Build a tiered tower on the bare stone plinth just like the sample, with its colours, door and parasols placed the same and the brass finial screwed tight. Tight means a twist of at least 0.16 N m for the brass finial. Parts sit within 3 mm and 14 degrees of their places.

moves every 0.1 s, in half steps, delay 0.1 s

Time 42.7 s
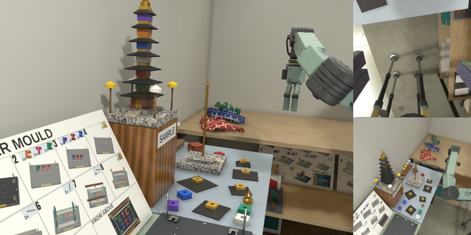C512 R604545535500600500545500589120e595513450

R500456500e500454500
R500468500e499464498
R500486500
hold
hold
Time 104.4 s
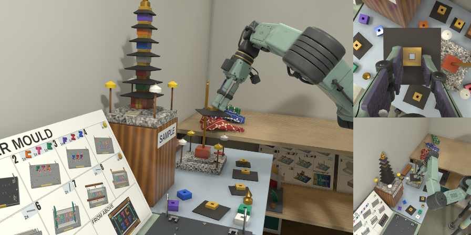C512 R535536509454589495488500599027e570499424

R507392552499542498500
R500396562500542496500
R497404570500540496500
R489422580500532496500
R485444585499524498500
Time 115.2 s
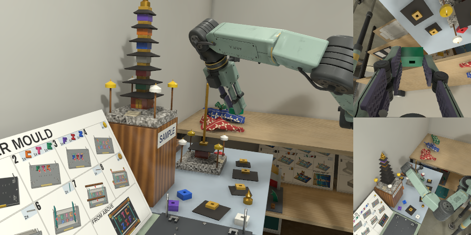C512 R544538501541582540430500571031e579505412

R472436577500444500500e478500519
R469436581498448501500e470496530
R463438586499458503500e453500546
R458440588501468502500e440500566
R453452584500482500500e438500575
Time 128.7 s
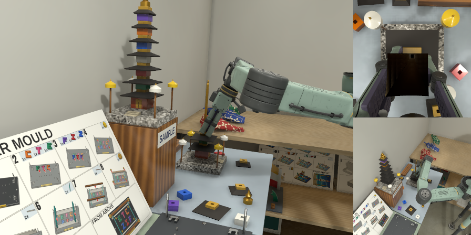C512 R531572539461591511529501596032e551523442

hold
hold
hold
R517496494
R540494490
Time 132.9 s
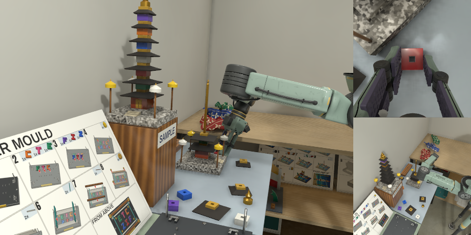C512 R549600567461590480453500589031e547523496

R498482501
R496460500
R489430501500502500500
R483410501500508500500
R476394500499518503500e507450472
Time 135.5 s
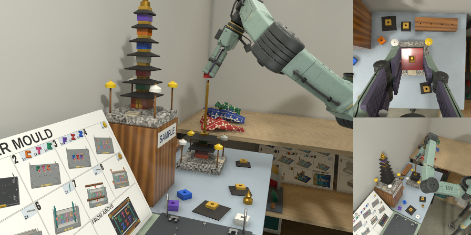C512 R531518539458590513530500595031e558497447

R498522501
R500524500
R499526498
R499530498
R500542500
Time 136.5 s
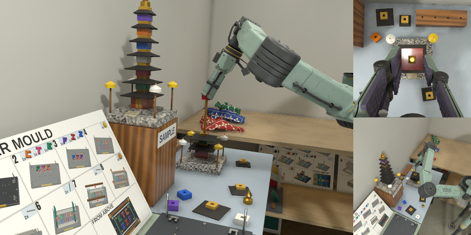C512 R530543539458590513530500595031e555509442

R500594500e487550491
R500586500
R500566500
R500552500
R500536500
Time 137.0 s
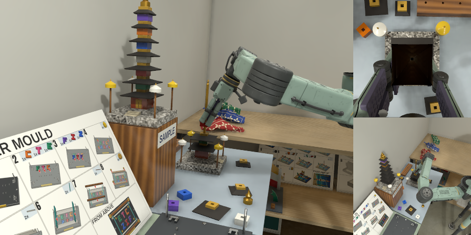C512 R530565539458590513530500596031e552519441

R500522500
hold
hold
hold
R500500500500500500514
R500500500500500500513
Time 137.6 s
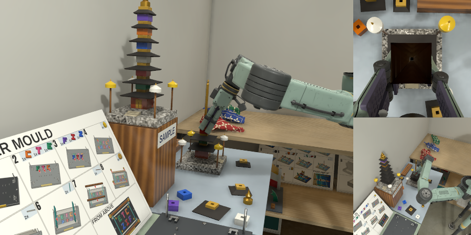C512 R530569539458590513530500595031e552520441

hold
hold
hold
hold
R515494491
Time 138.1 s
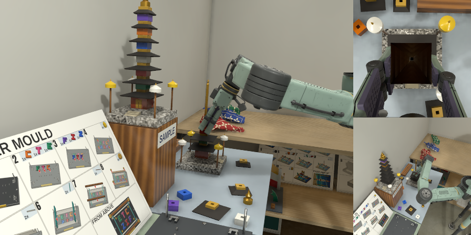C512 R530569539458590513530500595044e552520441

R533490480
R548484456501494502500
R552486431501488502496
R542490410501474502500e539494437
R527496399499460503500e540494439
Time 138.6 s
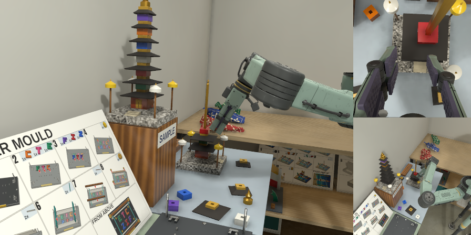C512 R541565525455589510520499598040e559518430

R512504399498450501500
R503508399498446501500
R497512400498444501500
R493516400500444500500e556464454
R489518406499446498500e554462459
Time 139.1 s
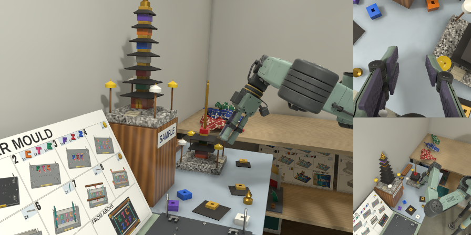C512 R542568499455588488474499597040e570514416

R484520401499444498500e548482462
R482526405500444496500e538504464
R478532406502444495500
R478538411503446496500
R477544414503450496500
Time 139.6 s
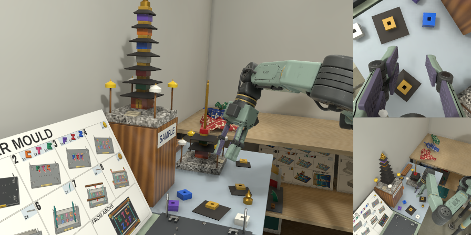C512 R537575474469590470430500572040e582514406

R475554419503458496500
R476562430503468496500
R481556449502482499500
R487544468
R494524487
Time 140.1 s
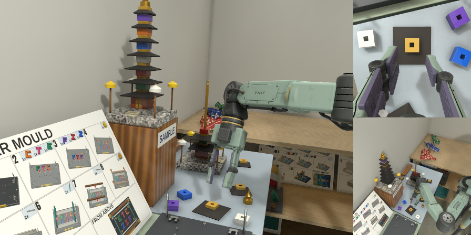C512 R532589458479591465415500552040e587521400

hold
hold
hold
R496512495
R493524490500498500500
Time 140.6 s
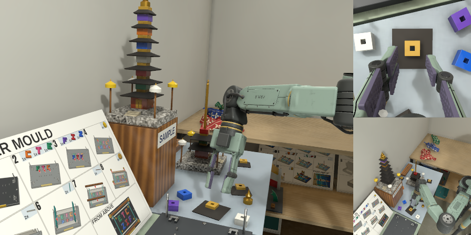C512 R531591457478591465415500553040e587522400

R492532488e501526493
R492532488500500500494e503526492
R493526490e504514494
R495514494
R499506498
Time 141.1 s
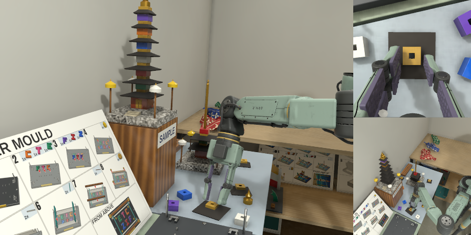C512 R529598455479591465415500552034e587527399

hold
R500500500
R500500500501500502486
hold
hold
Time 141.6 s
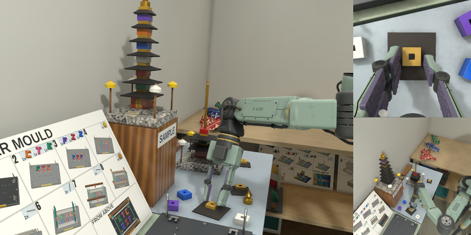C512 R529598455478591465415499552029e588527399

hold
R499500498
hold
hold
R500500500500500500490
hold
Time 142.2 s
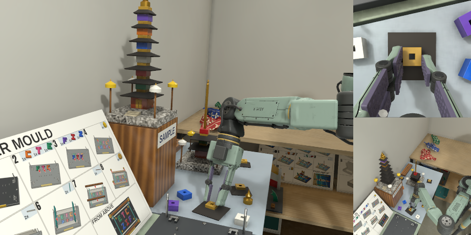C512 R529598454478591466415499552028e588527399

hold
hold
hold
R501480502
R503456505
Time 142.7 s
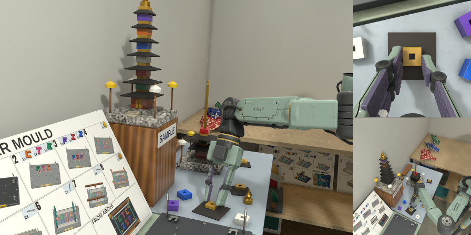C512 R529597455478591466415499552027e588526399

R508424512500502500500
R513402523500508500500
R517390536497518499500e501448513
R519392549496528500500e498452514
R517398556496536502500
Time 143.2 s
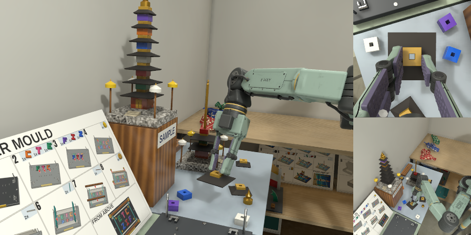C512 R533572462474591467422500562027e589514401

R516400563498544501500
R514404568498548501500
R512408572498548501500
R510412577498548501500
R505414582500546500500
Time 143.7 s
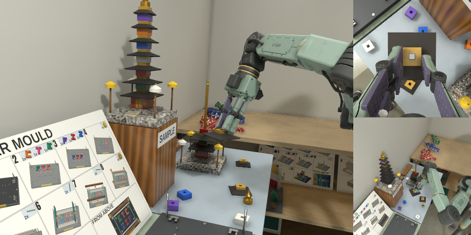C512 R537547480461590479453500588027e587504407

R502418585500548500500
R500420589500548500500
R497424592502548499500
R495426593502548499500
R491432595501548497500
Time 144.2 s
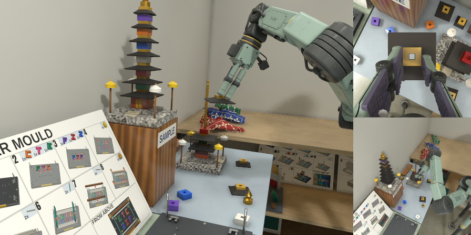C512 R537527503457590497495500600027e576498419

R490436595501546497500
R486442602501540497500
R484448607500534500500
R482468603500522500500
R482486593501512502500
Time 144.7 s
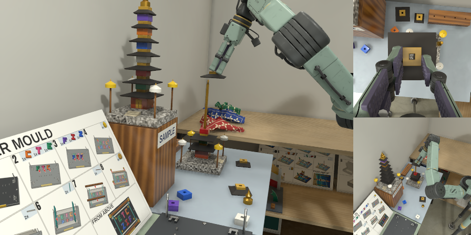C512 R533513530461592511527501596027e565491440

R485510562501506502500
R491526533e476520524
R496522511e479526508
R499510503
hold
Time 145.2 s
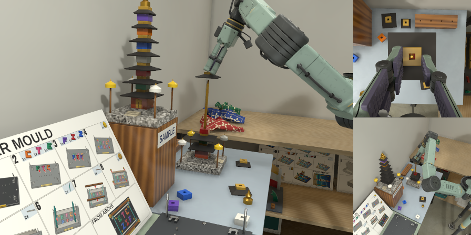C512 R531516539461591512530500595027e560493448

hold
R499508498502498499500
R501516497
R501522497
R500522500
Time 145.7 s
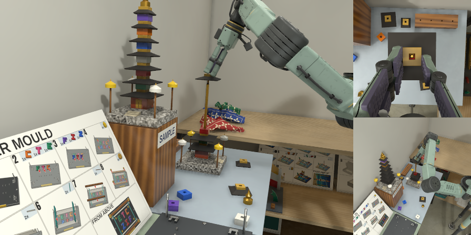C512 R531519539461591512529500596027e560495446

R500524500
R500526500
R500536500
R500550500
R500566500
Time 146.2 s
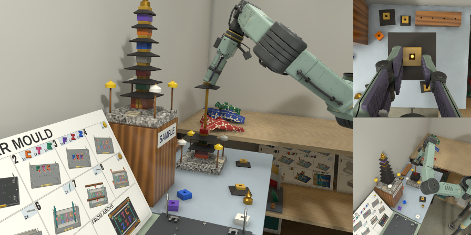C512 R531528539461591512529500596027e558498445

R500580500
R500592500
R500598500
R502588499
R502578499
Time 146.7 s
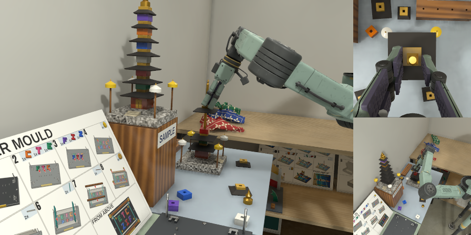C512 R531551539461591512529500596027e555508442

R500562500
R500546500
R500530500
R502518499
R500508500
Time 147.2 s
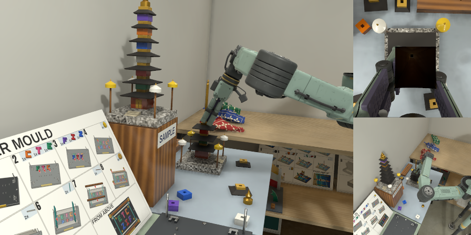C512 R531563539461591512529500596027e554513441

hold
hold
R500502500500500500515
R500502500500500500513
hold
hold
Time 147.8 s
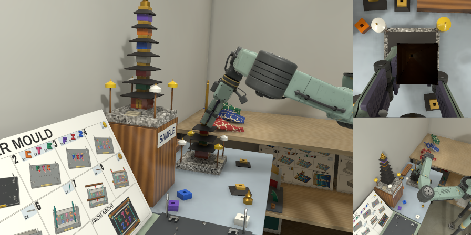C512 R531563539461591512529499596038e554513441

hold
hold
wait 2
R515494491
R529492477
R536494450500498500500
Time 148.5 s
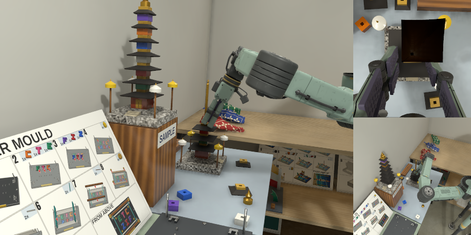C512 R534562537461591513529499596041e555512439

R530504424500494500504
R517514404501482502500
R505524394500468504500e549516422
R499528394500456504500
R498528402498450505500
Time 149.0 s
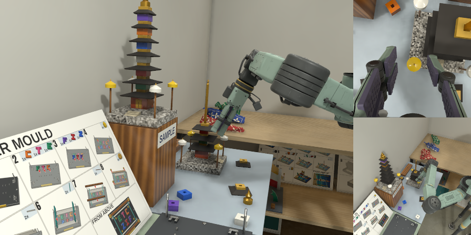C512 R538566513456590505509499600045e567515419

R500528405498446505500
R501530404498444505500
R503528403499444503500
R505528403498444501500
R509528403498444501500
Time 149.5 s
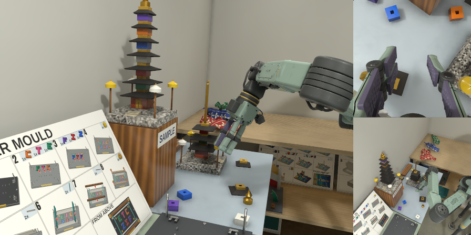C512 R539573487457588482460499592045e578514409

R513528405497446499500e537510467
R517528408499448498500
R520530407501446497500
R524532405501446497500e561478469
R525534408501450497500e562474473
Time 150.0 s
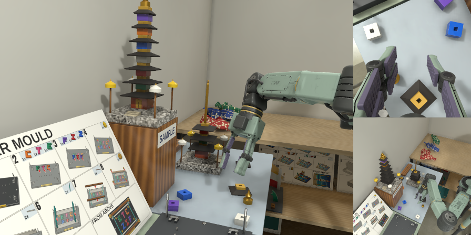C512 R543581463471589465422500562045e591515400

R527538408501458497500e570496465
R525544417504472498500e570518465
R518542439502484499500e553520473
R507534463
R501518484
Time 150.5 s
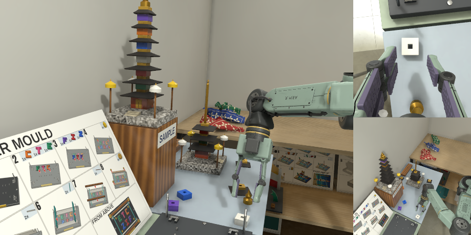C512 R548592444481590460409500542045e606518393

hold
R500500500
hold
R500502500
R497510495
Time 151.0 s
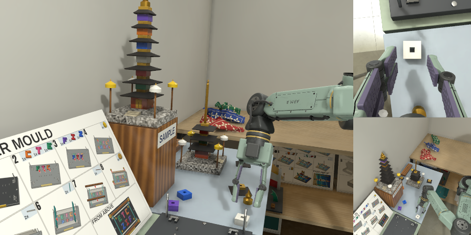C512 R548593443481590460409500542045e606518392

R493522490500498500500
R491530486
R491532486500500500494
R495524489
R497516493
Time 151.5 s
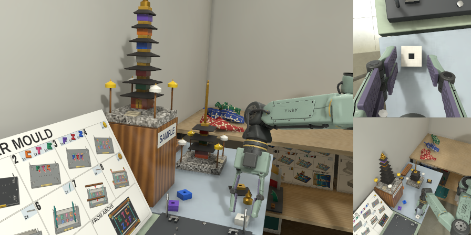C512 R547599440482590460409500542040e606521392

hold
R500502500
R500500500500500500486
hold
hold
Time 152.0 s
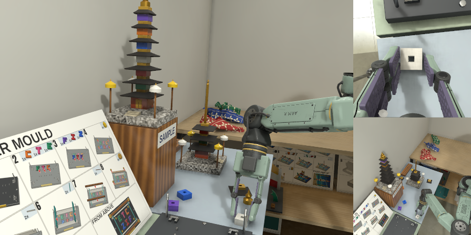C512 R546600440482590460409500542032e606521392

hold
hold
hold
R500502500500500500490
hold
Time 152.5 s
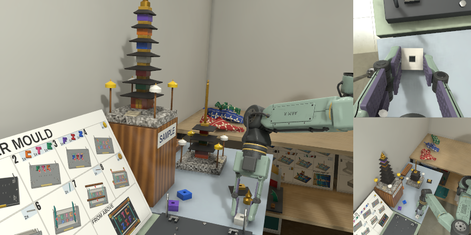C512 R546600440482590460409500542031e606521392

hold
hold
hold
R499482503
R497462508
R491436524500502500500
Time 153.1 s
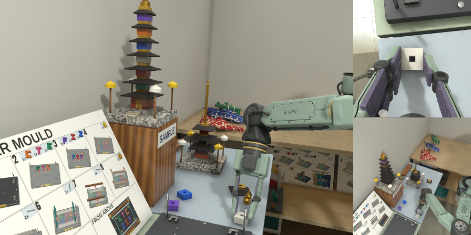C512 R546596440482590460409500542031e606519392

R484420541500508500500e475466518
R477412559500516500500e465464523
R475414569500526500500
R477416577500536500500
R478424579502542499500
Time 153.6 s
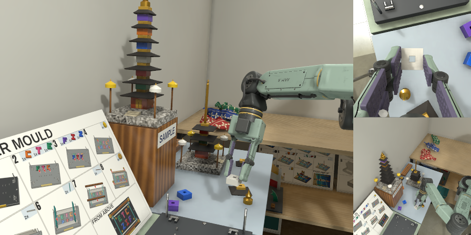C512 R541574456474590464418500558031e598509398

R478428581502546499500
R479430583500546500500
R480428585500546500500
R483432585500546500500
R485432585500546500500
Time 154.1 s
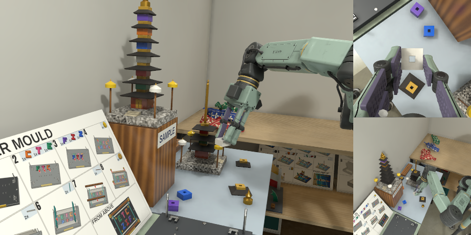C512 R536556478463590477449500586031e589503406

R485432586500546500500
R485434586502546499500
R486434588503548501500
R488436587501546502500
R490436587501546502500
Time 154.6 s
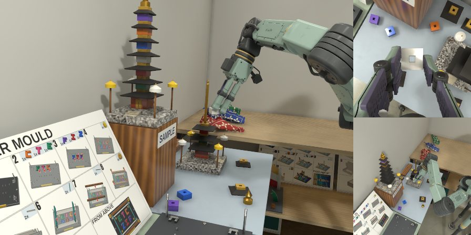C512 R532538501457590495488500599031e578499417

R492436590501546502500
R492436592501544502500
R493436594501538502500e456486567
R495438597501532502500e443502580
R496448595501520502500e448498586
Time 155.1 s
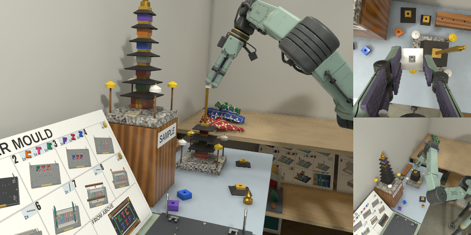C512 R531521525458590511525500597031e566496434

R498464585501510502500
R499486560
R500506533
R498512514
hold
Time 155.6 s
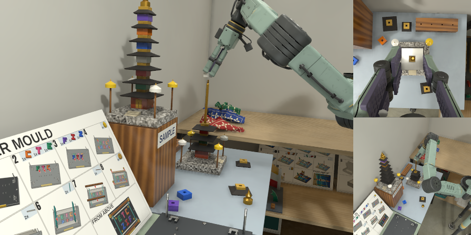C512 R530518539457590513529500596031e561493446

hold
hold
R502508499499500498500
R502516499
R502522499
R499524498
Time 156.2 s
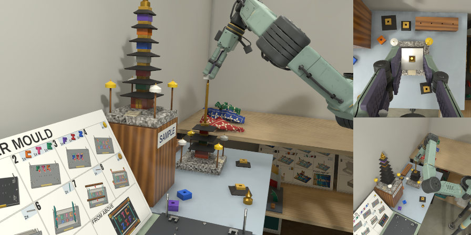C512 R531520539458590513529500596031e560495446

R500528500
R500530500
R500544500
R500562500
R500582500
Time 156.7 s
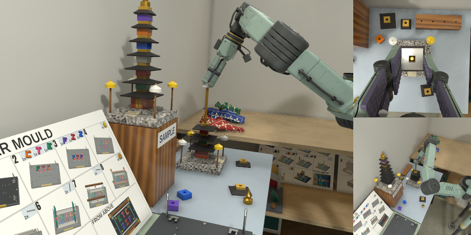C512 R530529539458590513529500596031e559499444

R500594500502502499500
R502594499
R502586499
R500570500
R502556499
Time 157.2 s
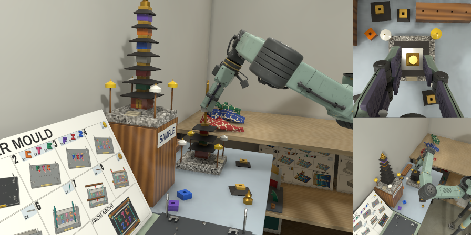C512 R530552539458590513530500595031e556508441

R502536499
R500520500
R500508500
hold
hold
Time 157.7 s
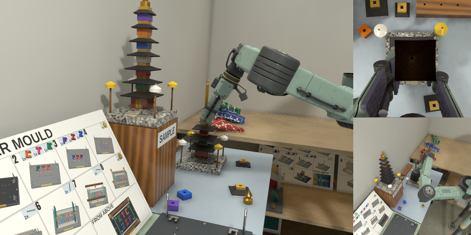C512 R530559539458590514530499595031e555511440

R500500500500500500514
R500500500500500500513
hold
hold
hold
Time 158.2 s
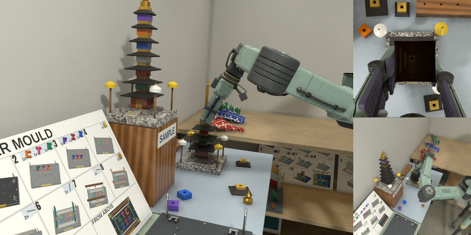C512 R530559539458590514530499595044e555511440

hold
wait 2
R515492491
R526484479
R520474458
R503474441500500500496
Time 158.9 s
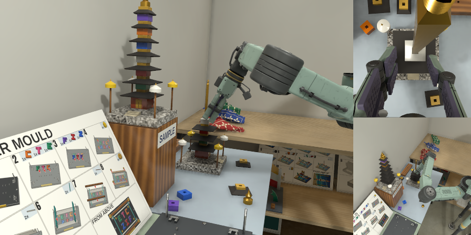C512 R534556534458590514530499595044e558509436

R468486433501498502500e529518440
R436504435500496504500e525530444
R412528449500496504500
R400548465500496504500
R397562484501496502500
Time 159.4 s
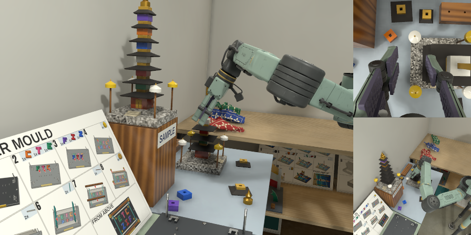C512 R517560520455589513528500596040e563517424

R399572497499494498500
R402578508498494496500
R410582516497496495500
R419586520497496495500
R431582522497496495500
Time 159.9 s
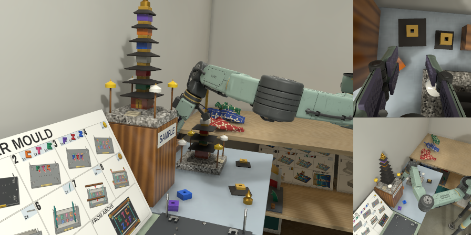C512 R493580521459591510523500597040e555527433

R450566517e476542538
R470546512500500500500
R487524506
R495508504
hold
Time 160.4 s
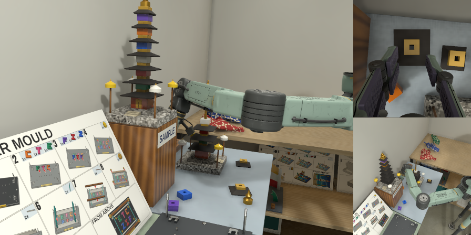C512 R485591524461592509523500597040e551534438

hold
R494512501
R487524501
R483532501503500501500
R484532503503500501494
